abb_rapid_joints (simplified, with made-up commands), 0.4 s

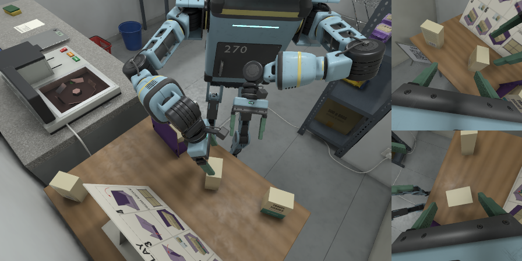R joints 89 31 -60 77 -91 88 -43, 580 -149 1035, 3 43 -90, 99 -10 -1, 97. L joints 115 9 -107 114 -136 84 108, 483 -31 1035, 75 -7 -66, -9 -100 0, 87. Torso joints 481. Base. Camera 952 -207 1644, -62 0 -79, -3 100 3
T_ROB_R: MoveAbsJ [88.9,31.5,-60.5,76.7,-91.0,87.6,-43.3], v10, fine, tool0;
T_ROB_R: g_MoveTo 97.4;
T_ROB_L: MoveAbsJ [115.0,9.0,-107.1,113.5,-136.2,83.9,108.2], v10, fine, tool0;
T_ROB_L: g_MoveTo 87.1;
Set_torso [481.1];
Set_base [0.0,0.0,0.0];

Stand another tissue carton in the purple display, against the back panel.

T_ROB_R: MoveAbsJ [88.1,27.7,-62.8,73.3,-93.9,85.6,-44.8], v100, fine, tool0;
T_ROB_L: MoveAbsJ [115.0,9.0,-107.1,113.6,-136.3,83.8,108.2], v10, fine, tool0;
